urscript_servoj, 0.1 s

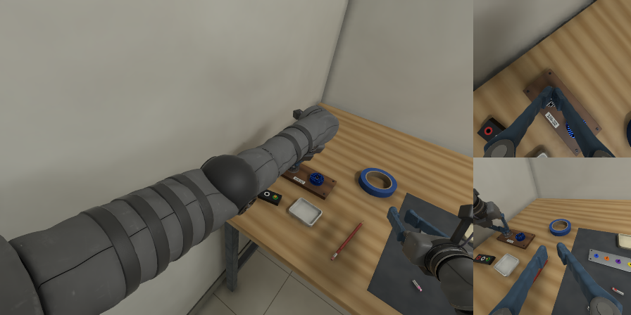R joints 84 57 -124 127 10 -71 -53, 563 -230 142, 87 13 -47, 14 -99 0, 22. L joints 63 -15 -25 22 20 -80 72, 767 43 49, 40 15 -91, 35 -94 0, 1. Camera 119 35 639, 69 23 -68, 33 -94 1
servoj([1.4739, 1.0024, -2.1607, 2.2152, 0.1730, -1.2365, -0.9164]) # right
rq_move(210) # right
servoj([1.0973, -0.2701, -0.4361, 0.3882, 0.3443, -1.4021, 1.2511]) # left
rq_move(253) # left

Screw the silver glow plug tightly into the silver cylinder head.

servoj([1.4733, 0.9996, -2.1605, 2.2100, 0.1730, -1.2329, -0.9162]) # right
servoj([1.1457, -0.2912, -0.4510, 0.2519, 0.3349, -1.2996, 1.2229]) # left
rq_move(255) # left
